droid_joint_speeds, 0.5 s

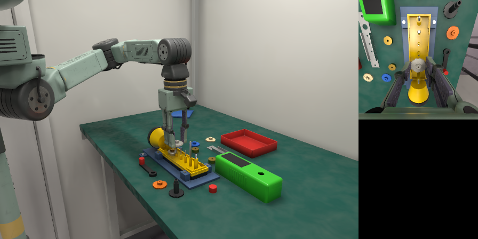R joints -20 103 79 122 74 92 4, 515 -271 83, 0 -1 -100, -95 30 -1, 34. Torso joints 602. Base. Camera -29 -739 376, 73 61 -31, 64 -77 -2

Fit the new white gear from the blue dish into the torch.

[0.01, -0.08, 0.10, 0.04, 0.11, -0.04, -0.02, 0.79, -0.002, 0.000, 0.000, 0.000]
